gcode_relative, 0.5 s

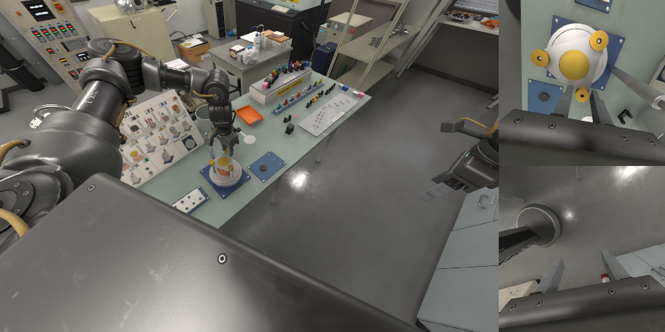R 479 -309 1181, 0 0 -100, 88 -48 0, 69. L 498 308 996, 0 0 -100, 37 93 0, 32. Base. Camera 115 30 1555, 51 23 -82, 41 -91 0

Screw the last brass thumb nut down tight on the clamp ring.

T2 G91 G1 X0.6 Y0.8 Z0.2 A-0.1 B0.1 C15.7 S12.2
